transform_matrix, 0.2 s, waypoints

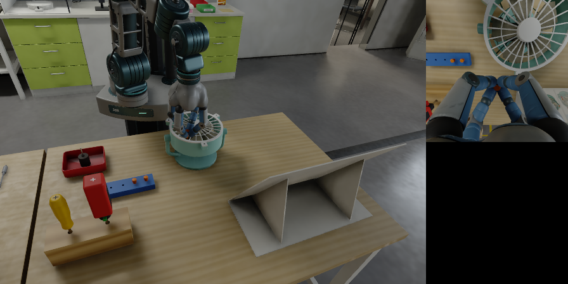R 428 310 202, 0 -1 -100, 34 94 -1, 8, tips 0 -13 157, 13 0 157, 0 14 157, -14 0 157. Base. Camera 1036 395 654, -78 -1 -62, -7 99 8
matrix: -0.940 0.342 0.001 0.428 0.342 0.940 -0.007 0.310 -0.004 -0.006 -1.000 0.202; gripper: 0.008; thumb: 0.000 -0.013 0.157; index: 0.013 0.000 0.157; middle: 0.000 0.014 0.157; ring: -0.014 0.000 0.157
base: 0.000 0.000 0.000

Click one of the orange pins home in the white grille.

matrix: -0.936 0.351 0.002 0.406 0.351 0.936 -0.004 0.360 -0.003 -0.003 -1.000 0.186; gripper: 0.000; thumb: 0.000 -0.004 0.152; index: 0.000 0.000 0.149; middle: 0.000 0.000 0.150; ring: 0.000 0.000 0.149
